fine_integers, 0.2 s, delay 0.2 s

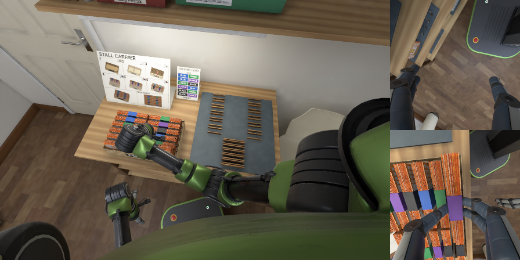R 441 94 164, -2 -3 -100, -91 42 1, 20, tips 0 -18 145, 12 19 146, -12 19 146. L 224 237 -14, 17 2 -99, -98 -10 -17, 126, tips 0 75 145, 12 -74 147, -12 -74 147. Base. Head -15 62. Camera 94 -15 904, 45 -12 -88, -26 -97 0
44055,9405,16373,16738,-26127,250,2003,0,-1817,14506,1152,1901,14638,-1152,1892,14641,22378,23687,-1417,-22311,20173,-1744,12610,0,7518,14543,1151,-7407,14654,-1151,-7407,14654,0,0,0,-2631,10852

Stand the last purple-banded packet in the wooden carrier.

43427,9106,12190,17059,-26542,520,507,0,-819,14180,1151,1017,14347,-1152,1022,14351,22364,23664,-1404,-22303,20168,-1742,12610,0,7519,14542,1152,-7410,14652,-1151,-7410,14652,-6,-6,2,-2629,10851
